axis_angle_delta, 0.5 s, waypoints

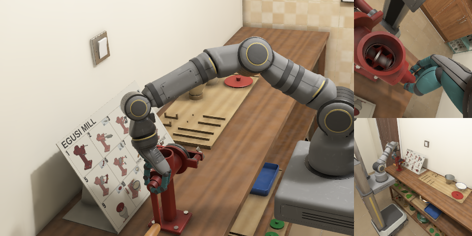R 463 283 179, 38 3 -92, -91 19 -37, 15, tips 11 26 104, 19 57 105, 3 51 103. Base. Camera -57 1160 909, 39 -79 -47, -91 -40 -8

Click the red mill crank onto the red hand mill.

position: 0.0 0.4 0.0; rotation: -0.70 0.25 0.67 0.3; gripper: 0.1; thumb: 0.7 2.5 -1.1; index: -0.3 -2.0 -0.7; middle: 0.0 -0.1 -0.1
base: 0.0 0.1 0.0
